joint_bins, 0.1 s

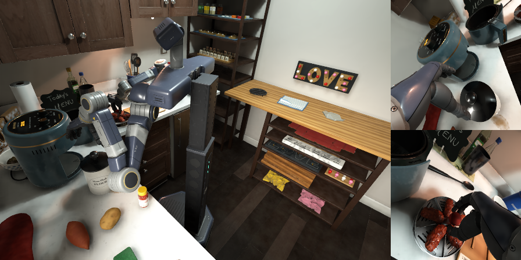R joints 30 87 -104 93 48 -73 90, 557 -123 99, -1 -1 -100, 96 -27 0, 34, tips 15 22 124, 23 71 125, 6 71 125, -10 40 65, -22 39 58. L joints 100 61 -32 130 89 -116 11, 270 373 281, 0 0 -100, -100 0 0, 96, tips 15 12 123, 21 -106 124, 4 -106 125, -13 -107 122, -28 -104 102. Torso joints 678. Base. Camera -386 853 818, 28 -78 -56, -93 -37 5

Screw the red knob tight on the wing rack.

140 129 126 127 143 160 79 89 128 128 128 128 128 128 128 128 128 128 128 128 128 128 128 128 128 128 128 128 128 128 255 128 128 128 128 128 128 128 128 128 128 128 128 128 128 128 128 128 128 128
